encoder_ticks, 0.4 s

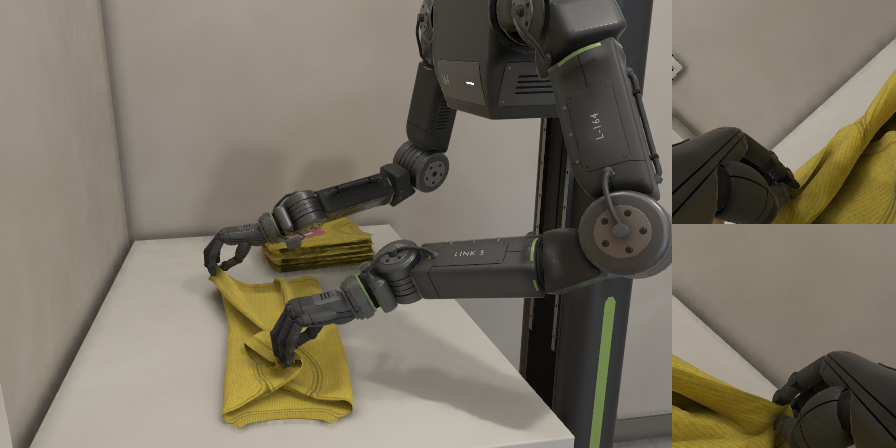R joints 1 16 -25 90 -37 -28 57, 538 -155 50, 51 1 -86, 86 1 51, 0, tips 11 42 100, 20 48 105, 3 51 106, -10 44 102, -23 46 92. L joints -9 36 -37 107 -42 -41 78, 433 187 43, 44 0 -90, -90 -1 -44, 0, tips 13 -49 99, 19 -49 106, 3 -46 105, -11 -41 102, -24 -43 92. Torso joints 830. Base. Camera 482 984 464, -15 -95 -28, -99 16 -2
2057,2226,1763,3073,1630,1725,2701,0,11,42,100,20,48,105,3,51,106,-10,44,102,-23,46,92,1942,2453,1623,3268,1572,1579,2941,0,13,-49,99,19,-49,106,3,-46,105,-11,-41,102,-24,-43,92,830,0,0,2048

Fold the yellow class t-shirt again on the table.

2063,2228,1759,3069,1639,1721,2696,0,17,66,84,16,31,96,4,39,100,-10,45,102,-23,46,92,1942,2453,1623,3267,1572,1579,2941,0,18,-68,84,16,-26,95,4,-36,100,-11,-41,102,-23,-43,92,830,0,0,2048
